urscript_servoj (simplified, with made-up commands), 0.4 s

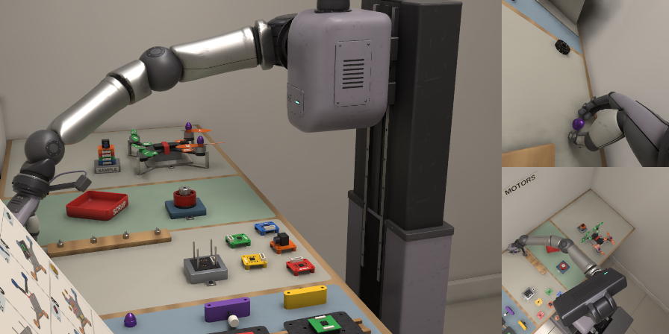R joints 82 12 67 48 -65 -31 -22, 640 22 12, 0 0 -100, 67 74 0, 29, tips 13 19 104, 20 60 106, 5 60 105, -8 33 55. Torso joints 796. Base. Camera 571 1147 523, -28 -91 -31, -95 30 -1
servoj([1.4320, 0.2077, 1.1751, 0.8337, -1.1304, -0.5453, -0.3891])
rq_move(164)
set_thumb([0.013, 0.019, 0.104])
set_index([0.020, 0.060, 0.106])
set_middle([0.005, 0.060, 0.105])
set_ring([-0.008, 0.033, 0.055])
set_torso([0.796])
set_base([0.000, 0.000, 0.0000])

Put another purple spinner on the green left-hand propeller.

rq_move(209)
set_thumb([0.013, 0.025, 0.104])
set_index([0.020, 0.050, 0.106])
set_middle([0.005, 0.051, 0.105])
set_base([0.000, 0.000, 0.0001])
